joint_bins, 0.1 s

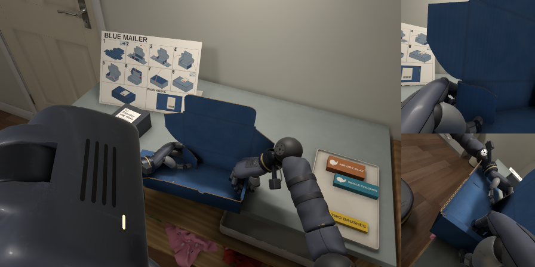R joints 49 26 -45 83 79 -87 -57, 537 -101 826, 1 -5 -100, -10 99 -5, 11, tips 16 34 122, 23 60 125, 4 60 123, -13 63 120, -28 64 109. L joints 8 24 -18 97 65 -19 4, 588 115 816, 40 -74 -54, -87 -12 -49, 32, tips 25 -28 123, 20 -76 125, 4 -72 126, -13 -71 122, -27 -74 109. Torso joints 642. Base. Camera -27 -184 1601, 67 28 -69, 40 -92 1

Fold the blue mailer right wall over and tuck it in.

129 128 128 128 128 127 129 25 128 128 128 128 128 128 128 128 128 128 128 128 128 128 128 128 128 128 128 128 128 128 108 128 128 128 128 128 128 128 128 128 128 128 128 128 128 128 128 128 128 128
